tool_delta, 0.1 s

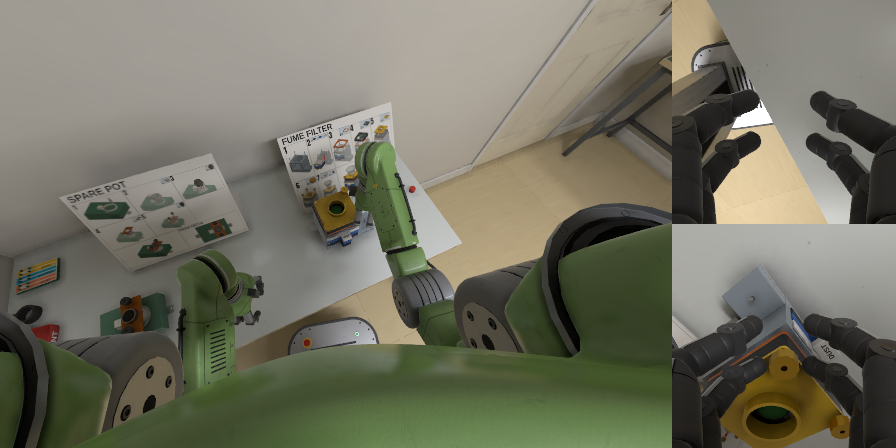R 89 691 379, 0 100 -1, -17 -1 -98, 29, tips 18 -23 147, 18 22 146, -18 22 147, -18 -22 147. L -220 674 109, 0 100 0, 2 0 100, 37, tips 19 26 146, 18 -26 147, -18 -26 147, -18 26 147. Base. Camera 854, 0 89 45, 100 0 0

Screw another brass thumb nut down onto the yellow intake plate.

R497492499501500441501t500500500i500500500m500500500r500500500 L500500500500500500501t500501500i500500500m500500500r500500500 B500500500
